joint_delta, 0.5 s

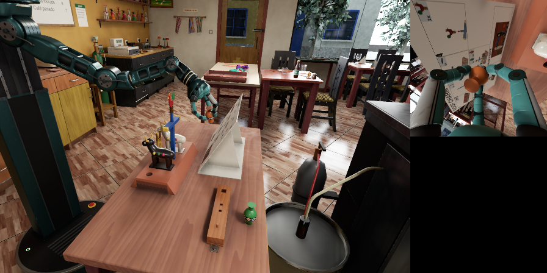R joints -30 55 54 -25 -56 -129, 705 333 229, 33 29 -90, -94 21 -27, 34, tips 0 -25 152, 22 13 152, -22 13 152. Torso joints 674. Base. Camera 1115 -469 558, -42 79 -44, 88 48 3

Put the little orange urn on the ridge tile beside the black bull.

R595557446584401743485t500510497i487493495m512492495 B500500500
